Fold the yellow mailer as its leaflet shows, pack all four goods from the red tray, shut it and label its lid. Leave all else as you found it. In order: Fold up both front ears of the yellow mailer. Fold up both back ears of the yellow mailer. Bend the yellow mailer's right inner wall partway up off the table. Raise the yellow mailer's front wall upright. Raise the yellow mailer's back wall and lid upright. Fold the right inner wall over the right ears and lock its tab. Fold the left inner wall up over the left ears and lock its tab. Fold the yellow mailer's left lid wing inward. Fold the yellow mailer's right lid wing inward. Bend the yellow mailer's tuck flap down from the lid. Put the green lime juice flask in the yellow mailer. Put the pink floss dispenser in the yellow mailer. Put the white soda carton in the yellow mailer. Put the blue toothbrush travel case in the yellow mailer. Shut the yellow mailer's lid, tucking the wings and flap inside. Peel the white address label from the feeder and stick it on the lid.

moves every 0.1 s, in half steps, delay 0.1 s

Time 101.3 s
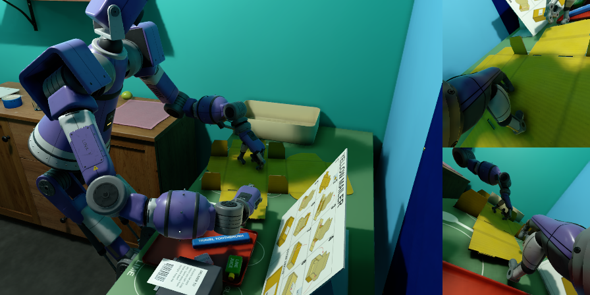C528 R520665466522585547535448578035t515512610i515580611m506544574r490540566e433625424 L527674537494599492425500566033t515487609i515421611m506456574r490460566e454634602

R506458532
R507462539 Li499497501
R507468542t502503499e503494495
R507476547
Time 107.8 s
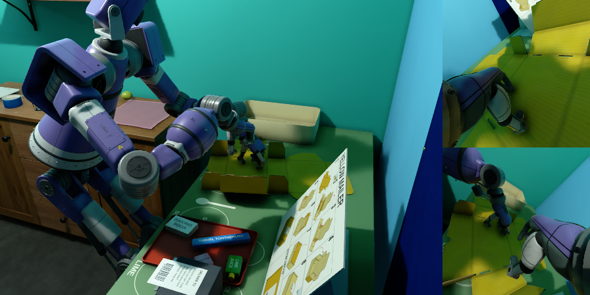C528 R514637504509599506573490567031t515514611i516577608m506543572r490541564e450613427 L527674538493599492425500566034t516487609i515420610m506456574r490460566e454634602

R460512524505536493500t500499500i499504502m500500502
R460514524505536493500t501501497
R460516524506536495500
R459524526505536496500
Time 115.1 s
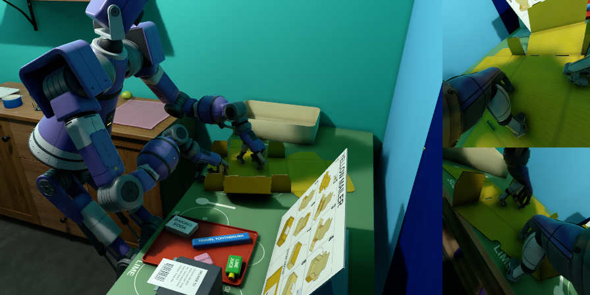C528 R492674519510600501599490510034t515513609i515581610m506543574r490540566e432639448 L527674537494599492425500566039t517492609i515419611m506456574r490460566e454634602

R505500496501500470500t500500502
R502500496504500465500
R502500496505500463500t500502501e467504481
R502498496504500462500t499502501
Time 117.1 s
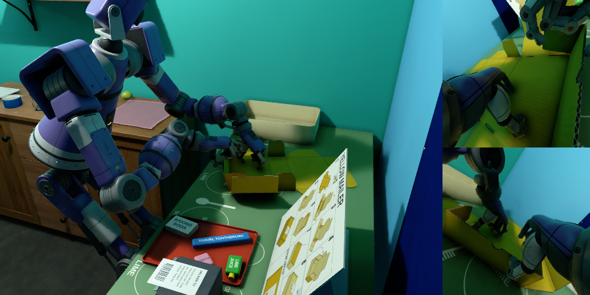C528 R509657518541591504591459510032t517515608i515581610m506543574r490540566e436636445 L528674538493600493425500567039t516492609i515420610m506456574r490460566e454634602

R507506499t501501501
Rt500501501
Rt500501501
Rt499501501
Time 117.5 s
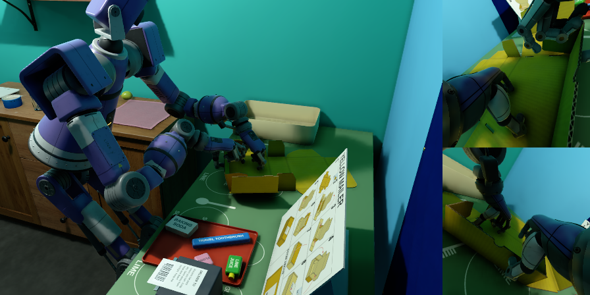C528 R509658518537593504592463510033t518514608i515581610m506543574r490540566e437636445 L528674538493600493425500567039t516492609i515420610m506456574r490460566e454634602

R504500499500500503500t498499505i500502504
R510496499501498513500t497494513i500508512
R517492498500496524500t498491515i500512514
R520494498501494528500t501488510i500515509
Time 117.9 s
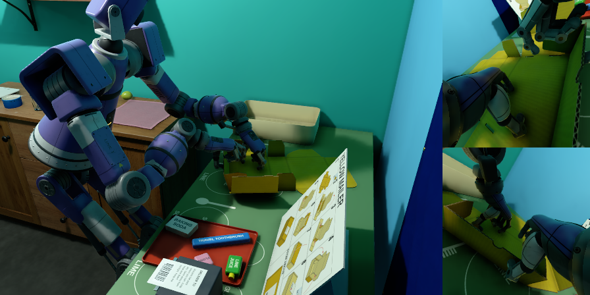C528 R510658518531595505594469511044t516506619i515587620m506543574r490540566e440634446 L528674538494600493425500567039t516492609i515420610m506456574r490460566e454634602

R521498500501494528500t499491503i500511503
R521502500501494528500t502494500i501510498
R521502500501494531500t504496499
R520502501501494531500t502499500
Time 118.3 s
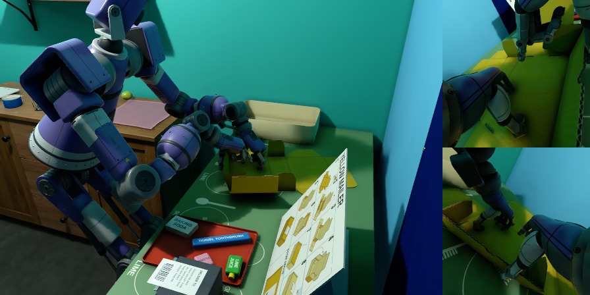C528 R513658518509599506598490515068t517490623i515601625m506543574r490540566e447630448 L528674538493600493425500567039t516492609i515420610m506456574r490460566e454634602

R517502501502494530500t500502500i500504499e537474512
R514504501502496530500t499504501
R513506502504496531500t499505501
R510508502504496531500 Li500499500
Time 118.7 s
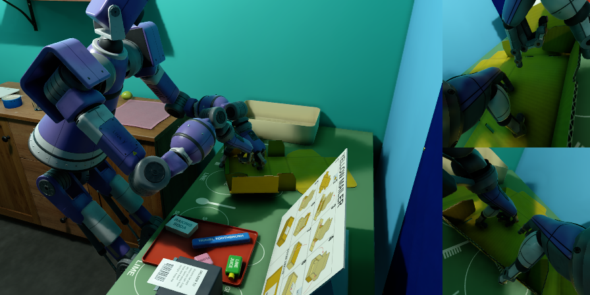C528 R515660518486599507598512518072t519487622i516605624m506543574r490540566e454626451 L528674537493600493425500567039t516492609i515420610m506456574r490460566e454634602

R510508502501496531500t499506502
R510510502501496531500t499505501
R508512503502496530500
R507516505502496527500
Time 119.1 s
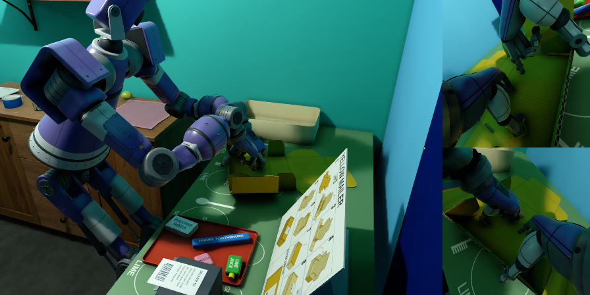C528 R515662519464593508591534522070t518489623i516606624m506543574r490540566e459622457 L528674538493600493425500567039t516492609i515419610m506456574r490460566e454634602

R507520505501496523500
R507524502500498516500
R506526500499498508500 Li500501500
R503524500498500504500t499502500
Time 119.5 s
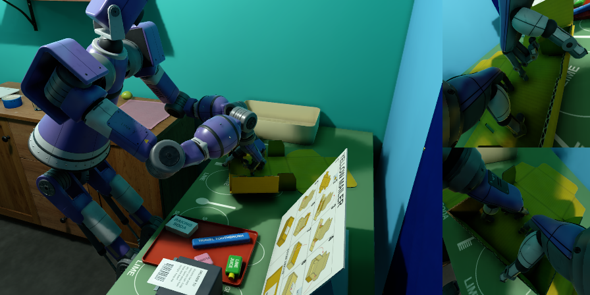C528 R516664519451587508585546524068t518490623i515604624m506543574r490540566e462619461 L528674538494600493425500567039t516492609i515419610m506456574r490460566e454634602

hold
Ri500503499
Ri501505498
R496522498498500507500i501506498
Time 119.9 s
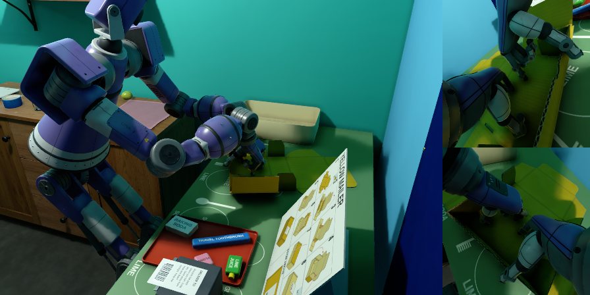C528 R516664520452587509586545524069t518489623i515602625m506543574r490540566e462620461 L527674537493600493425500567039t516492609i515420610m506456574r490460566e454634602

Ri501507498
Rt499504501i501507498
hold
Ri501508497 Li500499500
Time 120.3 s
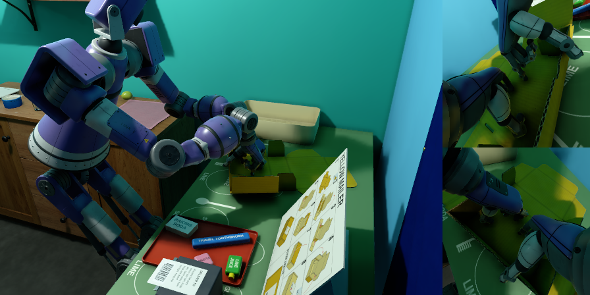C528 R516664520452587509586545524069t517489623i515602625m506543574r490540566e462620461 L527674537493600493425500567039t516492609i515420610m506456574r490460566e454634602

Rt499504501i502509497
Rt498504500
Ri502510496 Lt502502499i500501499
Rt498503500 L497498500t501490497i501506497
R499522498i502511495 L500470500t502483498i502512498
L511436504499502498500t501483498i502511499
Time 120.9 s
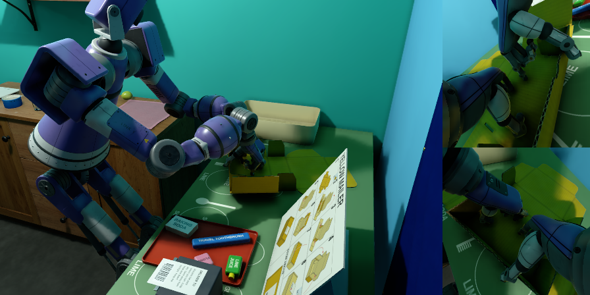C528 R516664520452587509586545524067t517491622i515602625m506543574r490540566e462620461 L526673537493599493425499567032t517487608i516423608m506456574r490460566e455634602

Ri502513494 L519418507500508497500i501505500
L529428515503518495500t500493500i500505500
Ri502514494 L538456522503526492500t499503499i500504498m500500499r500500499
Ri503515494 L545482527503530492500t500495497i502512495m500500497r500500497
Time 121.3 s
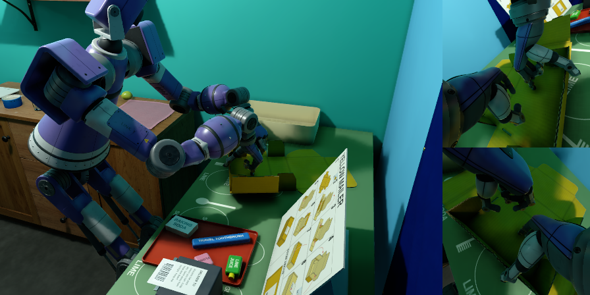C528 R516664520452587509586545524067t517490622i515602625m506543574r490540566e462620461 L531657540496600495432501573013t517472607i517433608m506456574r490460566e462628605

Ri503516493 L548492530504534489500t500501500i500501500m500500501r500500501
L545496527504534489500t500498501m500500501r500500501
Rt498502500i503517493 L545496530506534489500t500501500i500499501
L544498528506534489500t501494498i501507498m500500497r500500498
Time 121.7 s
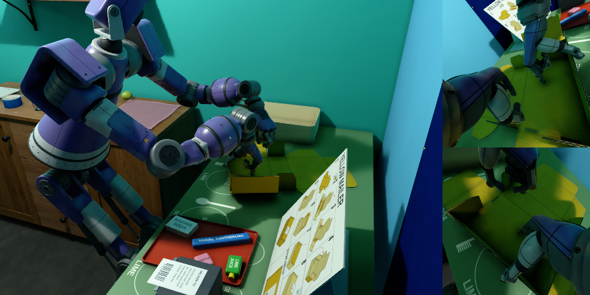C528 R516664520452587509586545524067t517491622i515602625m506543574r490540566e462620461 L540655546503600498452503588011t517472606i518436607m506456574r490460566e469622606

Ri503518492 L544498528505534490500t501499500i500499500m500500501r500500501
L545498530505532490500t500500501i499496501m500500501r500500501
Ri503518491 L545498530506532489500
Rt497501500 L544500528506534489500
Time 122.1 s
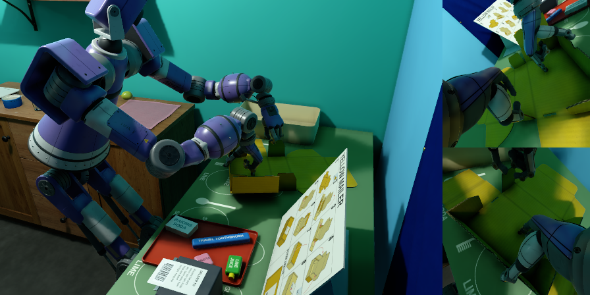C528 R516664520452588509586544524069t517491622i515607623m506543574r490540566e462620461 L550654552511599500476502597009t518470606i518436607m506456574r490460566e476617603

L544498528506534489500
L534498521503526492500
L516502510
Ri503512494
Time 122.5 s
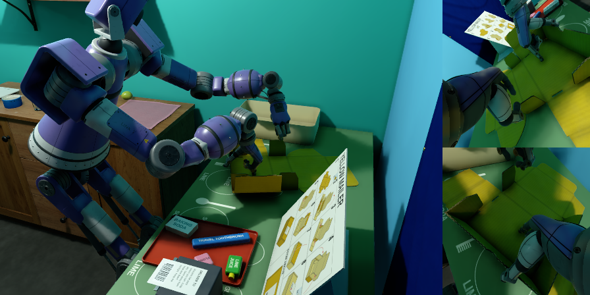C528 R516664520453588509586544524070t516491622i515608623m506543574r490540566e462620461 L557653557517599500496500600010t517470606i518435607m506456574r490460566e482613600

hold
Ri502511495
hold
Ri502510495
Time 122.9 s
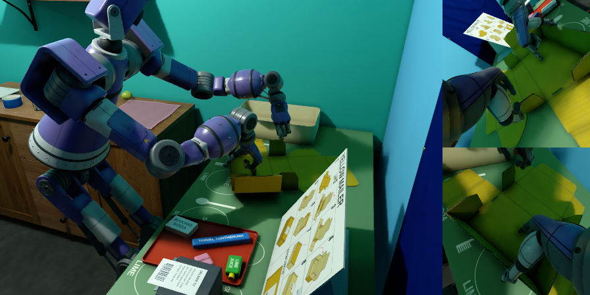C528 R516664520453588509587544524070t516491622i515608623m506543574r490540566e462620461 L557653557517598500496500600010t517470606i518435607m506456574r490460566e482613600

L507504502
Ri502509496 L507506502
hold
Rt497502500i502509496
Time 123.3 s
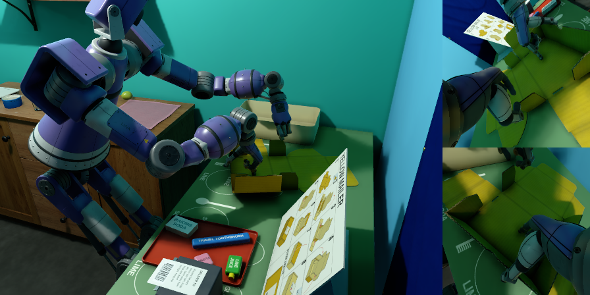C528 R516664520453588509587544524069t516491622i515607623m506543574r490540566e462620461 L558654558517598500496500600010t517470606i518435607m506456574r490460566e482613600

hold
Ri502508496
hold
Ri502508497
Rt497501501i502508497
Rt496501501 L503502500
Ri501507497
hold
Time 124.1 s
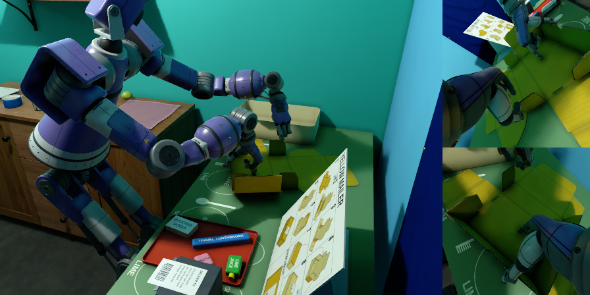C528 R516664520453588509587544524072t515488622i515607623m506543574r490540566e462620461 L557654558517598501496500600010t517470606i518435607m506456574r490460566e482613600

Rt497504500i502506497 L504510502
L507526505
L508538503500498500500
Ri501506498 L508538503
L507530505
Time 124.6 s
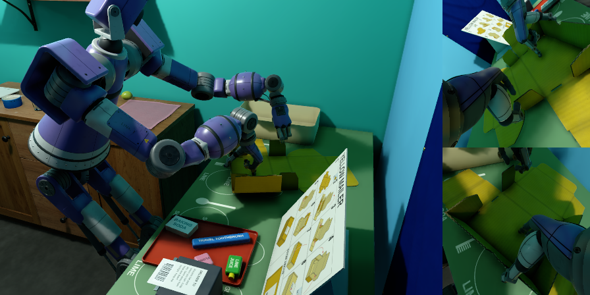C528 R517664520453588509586544524069t515491622i516606623m506543574r490540566e462620461 L558659558517598501495500600010t517470606i518435607m506456574r490460566e482615598

hold
Ri501505498 L503506500
hold
Ri502504498
Lm500500501
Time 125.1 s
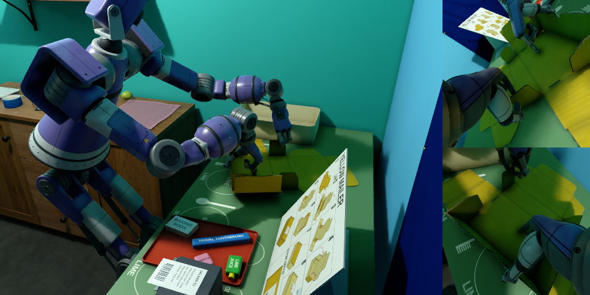C528 R517664520453588509587544524069t515491622i515607623m506543574r490540566e462620461 L559661559518598501495500600010t517470606i518435607m506456573r490460566e482615598

Ri502504499 Lt500495500i500504500
hold
Ri501503499 Li500504500
Rt498501501 Li500505500
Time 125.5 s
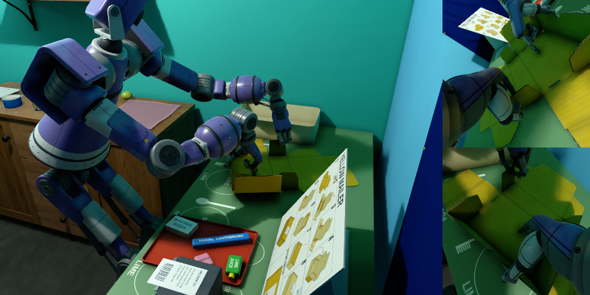C528 R517664520453588509587544524069t515491622i515607623m506543574r490540566e462620461 L559661559518598501495500600004t517466606i518438607m507456574r490460566e482615598

Ri501503499 Lt500499500
Ri501502499 Lt500499500i500505500
Ri501501499 Lt500498500i500505500
Ri501500500 Lt500497500i501505500
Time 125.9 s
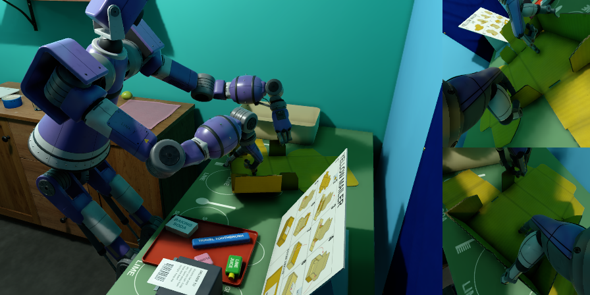C528 R517664520453588509587544524072t515488622i515607623m506543574r490540566e462620461 L559661559518598501495500600000t517465606i519444608m507456574r490460566e482615598

Ri501498501 Lt500497500i500500499
Ri501496502 Lt500497500i500498500
Ri501494502 Lt500500499i500503499
Ri501493502 Lt501496496i501508497m500500498r500500497
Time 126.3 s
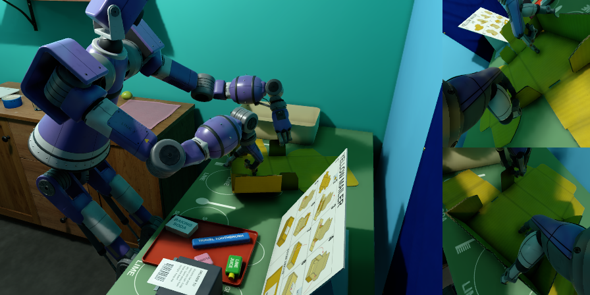C528 R517664520453588509586544524071t515488622i515606623m506543574r490540566e462620461 L559661559518598501495500600000t517462607i519445608m507456574r490460566e482615598

Ri501492502 Lt501492494i502511494m500500497
Ri501491502 Lt501491495m500500497r500500497
Ri501490503 L503502500t501493497i501506497m500500497r500500497
Rt498504500i501488503 Lt500496499i499504499m500500497
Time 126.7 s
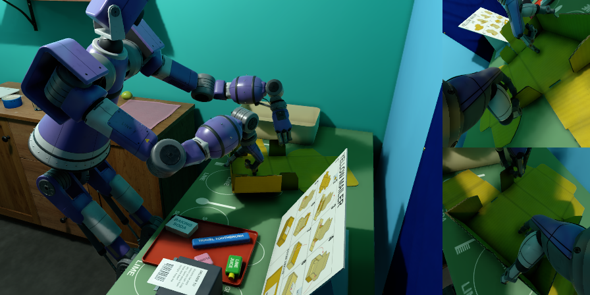C528 R517664520453588509586544524071t515489622i516605623m506543574r490540566e462620461 L559662559518598500495500600000t518462606i520448607m507456570r490460562e482615598

Rt498504501i501487504 Lm500500497r500500497
Rt498504501i500487503 Lt501495497i501505497m500500497r500499497
Lt501493496i501506496m500500497
Lt501492496i502507496m500500497r500499497
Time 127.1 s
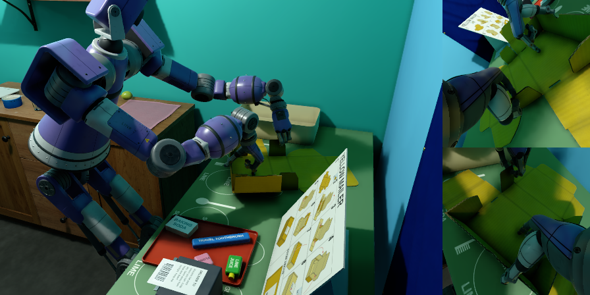C528 R517664520453588509586544524068t515488622i516599625m506543574r490540566e462620461 L559662559517598501495500600000t518463606i519448607m507456566r490459559e482615598

Lt501491495i502508495m500500497
Lt501491495i501509495m500499498r500499498
Lm500499498r500499499
Rt498504500 Lt501491495i501509494r500499499
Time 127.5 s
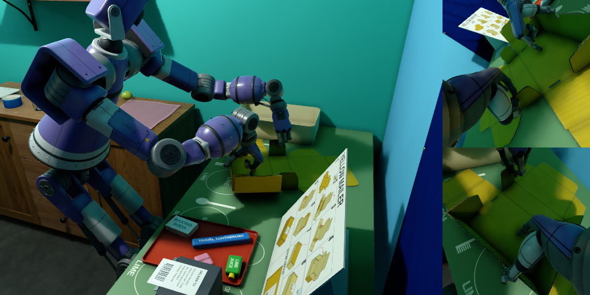C528 R517665520451587509586545524066t515489623i516596626m506543574r490540566e462620461 L559662558518598500495500600000t518462606i520448608m507455563r490458556e482615598

L493496501502498493500
L475486498503498479500i502510494
Ri499496501 L456482496502500469500
L444484496501500465500
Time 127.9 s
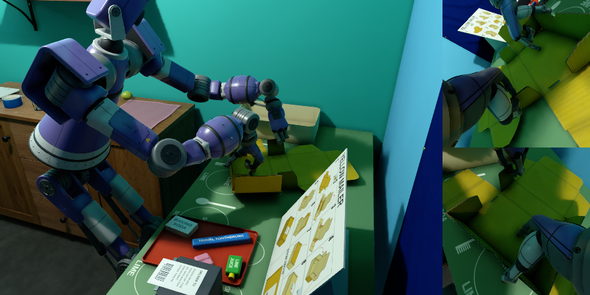C528 R517665520451587509586545525063t514490622i517593627m506543574r490540566e462620462 L554659558531595502495499600000t518462606i519448608m507455562r490457555e473619606

Ri498499500 L441490496501500462500t502489495i503511493
Rt500502501i498502499 L442498495501500465500
Ri498505499 L444510496502498466500e414518538
Rt501504501i497506499 L446520497502494466500
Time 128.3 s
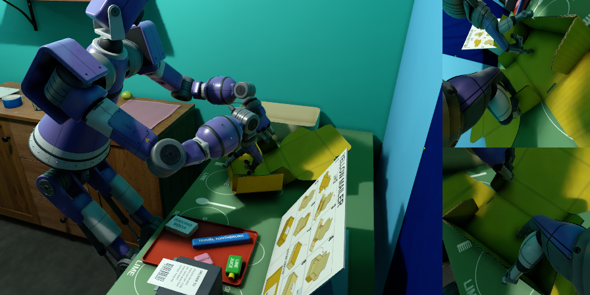C528 R516665520450586509585546525064t514488622i517590627m506543574r490540566e462620461 L544657558556583504493500600000t516462606i519448609m507455562r490457555e455622617

Rt501504501i497506499 L460522497502494475500
Ri497507498 L480520499
Rt502503501i497508498
Ri497509497
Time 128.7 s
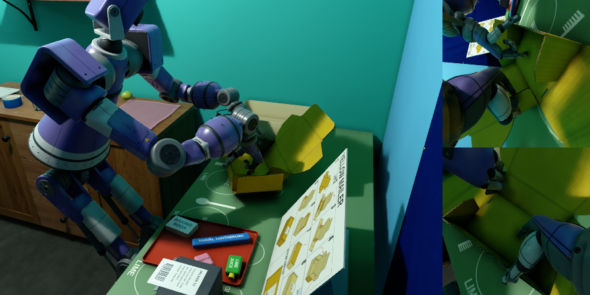C528 R516665520450586509585547525064t514488622i516591627m506543574r490540566e462620462 L539658558566575506490500600000t516462606i519448608m507455562r490457555e446624619

Ri497510497
Rt502504501i496511497
Ri497508499
hold
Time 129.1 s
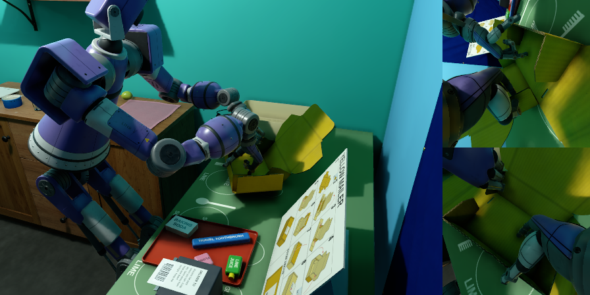C528 R516665520450586509585547525064t515489623i515593626m506543574r490540566e462620462 L539658558566575506490500600000t516462606i519448608m507455562r490457555e446624619

Ri498509497
Ri498510497 Li503512491
Rt502503500i498511496 L498516501501498502500t504487493i503514489
L490516504501494502500t504483491i504516487
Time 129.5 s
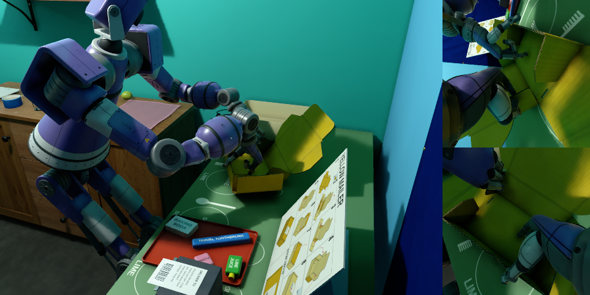C528 R516665520450586509585546525064t515489623i515594626m506543574r490540566e462620461 L539658558566575507490500599000t516462606i519448608m507455562r490457555e446624619

Rt502504501i499510498 L484516506500490500500t504483490i504517486
Ri499508499 L480518507502488499500
L478518506502488496500
Ri500510498 L479522503502492493500
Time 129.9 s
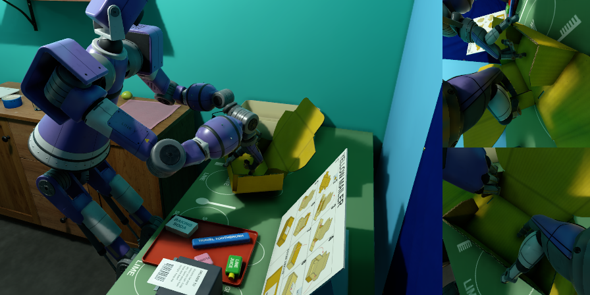C528 R516665520451587509585546525064t516489623i515594626m506543574r490540566e462620461 L535659559567573512482500598000t517462606i519448608m507455562r490457555e439627618

Rt501503500 L480524502502494493500t504483490
L483526502503494492500
Ri499510497 L483526502505494488500
L483530502505494482500
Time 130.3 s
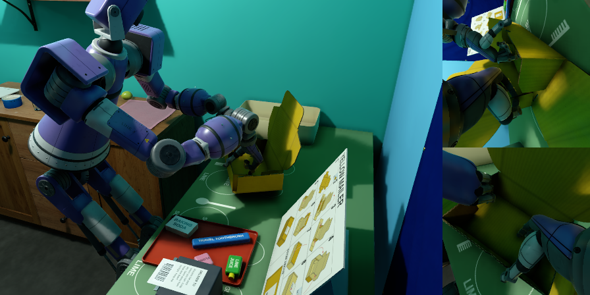C528 R516665520451587509585546525063t516490622i515593626m506543574r490540566e462620461 L531661559573566515479501598000t517462606i519448608m507455562r490457555e431631616

Rt501502501i499512497 L484528503505494482500
Rt502502501 L490522504505494490500
hold
hold
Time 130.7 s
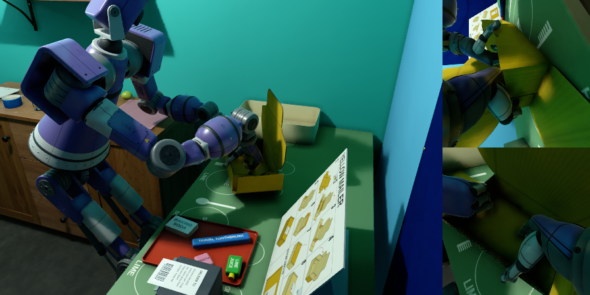C528 R516665520451587509585546525064t517490623i515594626m506543574r490540566e462620461 L529664559579558519476501597000t518462607i519448608m507455562r490457555e424634612

Ri500512497
Ri500512496
Ri500513496
hold
Ri499510498
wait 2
Ri499511497
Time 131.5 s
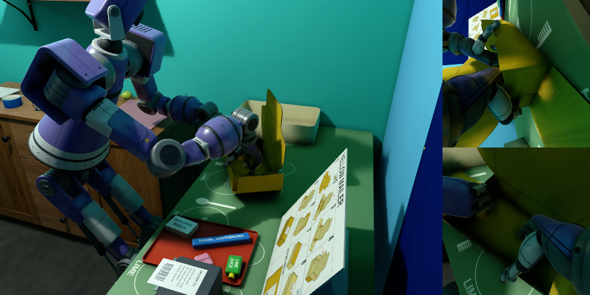C528 R516665520451587509585546525064t517490623i516594626m506543574r490540566e462620461 L529664559579558519476501597000t518462607i519448608m507455562r490457555e424634612

L501512504502500499500
L501514504504498489500
Ri499510498 L501520504507498478500
Rt502503500i500509498 L503524503509498474500
L504528505509498476500
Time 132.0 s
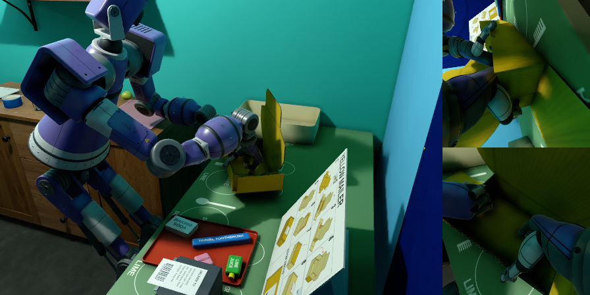C528 R516665520451587509585546525064t517490623i516595626m506543574r490540566e462620461 L528664559586547520477501597000t517462606i519448608m507455562r490457555e418636608

Ri499510497 L505526506505498488500
Rt502502501i499509498 L502530506t503482489i504517489
Ri499507499
Rt500503501i499506499
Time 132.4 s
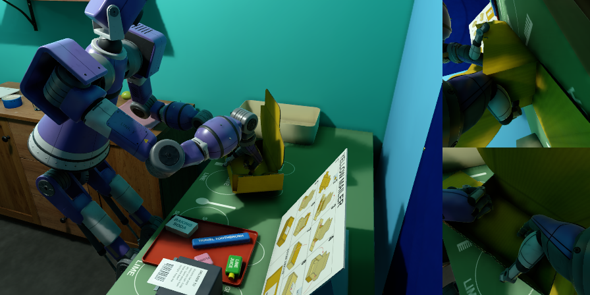C528 R516665520452587509586545525066t518489622i516595626m506543574r490540566e462620461 L529664558589541521477501597000t517462606i519448608m507455562r490457555e418636608

Ri499507498
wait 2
Ri499505499
Ri499506499
Ri500505499
Ri500504499
hold
Rt497501501i500510498m500500501
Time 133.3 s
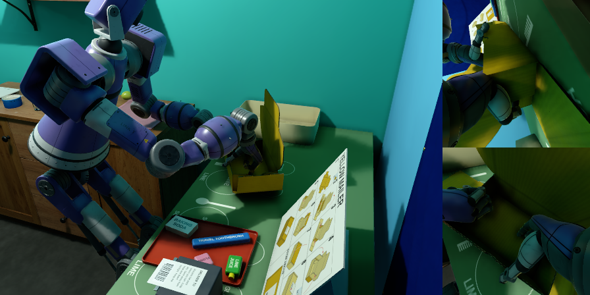C528 R516665520451587509586545525066t518488622i516596625m506543574r490540566e462620461 L529664558589541520477501597000t517462606i519448608m507455562r490457555e418636608

Ri502510499m499501512
Rt498502501m498510532
Ri506511498m499539546
Rm501559535
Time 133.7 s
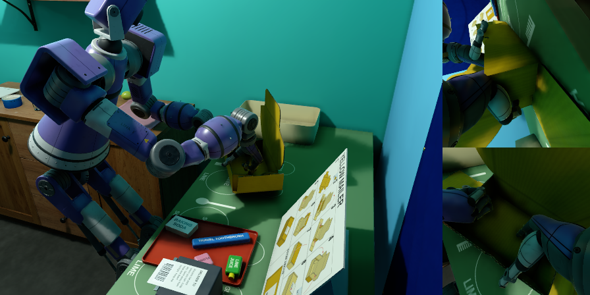C528 R516665519451587509586546524077t517483621i517594627m504556610r490540566e462620461 L529664558588542521477501597000t517462606i519448608m507455562r490457555e418636607

Ri505512497m502543516
Rt498505502i505514496m502522501
Rt497506502i506515496m501516500
Rt497507502i505516495m501519499
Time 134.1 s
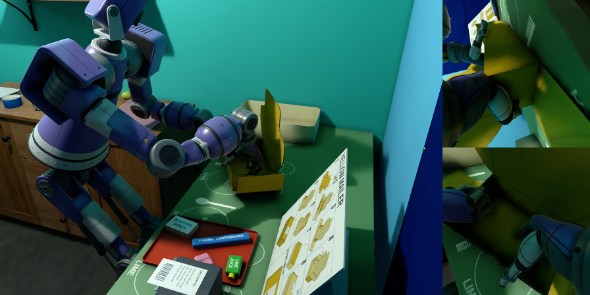C528 R516664519451587508586546524096t517483621i521598627m506593625r490540566e462620461 L529664558588542521476501597000t517462606i519448608m507455562r490457555e418636607

Rt497508503i506512496m501514500
R496500501t498505502i502500499m501495500
R489468499t499504501i500491500m501489500
R488432495501496502500i499489501m500489500
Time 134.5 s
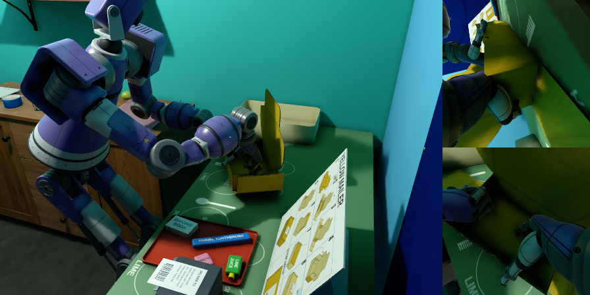C528 R514661519450586508585547523091t515488623i524598627m507589626r490540566e462620460 L529664558588542521476501597000t517462606i519448608m507455562r490457555e417637607

R491406489500492497500i500493499m500490500e521460466
R496412480502484490500t500499500i500492499m500489499e522452452
R503440470504476486500i500491499m500487499
R508458464505472482500i500489500m500488500
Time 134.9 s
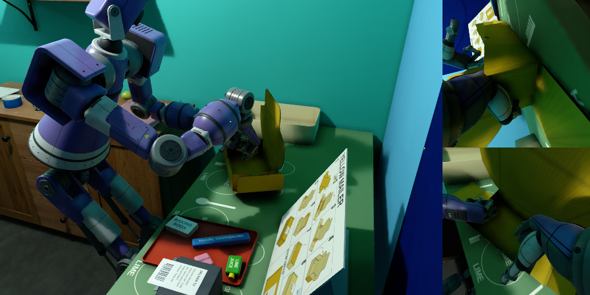C528 R513644515456590504585540534078t515487623i524586625m506574625r490540566e465612452 L529664558588542521476501597000t517462606i519448608m507455562r490457555e417636607

R510466462506470479500i500488500m500495500
R510472462506470479500i500488500m500497500
R510474460506470479500i500488500
R510474460506470479500t500514503i499497499m500493498r500500499
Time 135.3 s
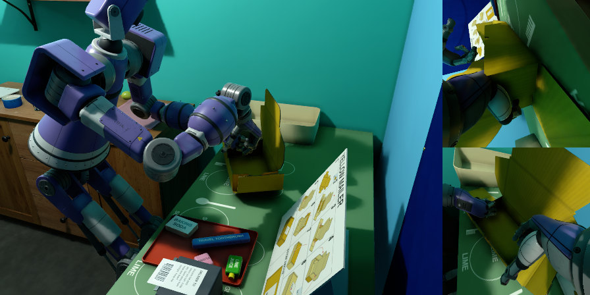C528 R515638506471596500581525554067t515488623i524571625m506568625r490540566e462611442 L529664558588542521476501597000t517462606i519448608m507455562r490457555e417636607

R508474458506470479500t500503501i500499500m500499500r500500501e478502463
R509480455507472481500t500505500i500498500r500500501
R510486454510472481500t500506499
R512492453513472481500t500511500
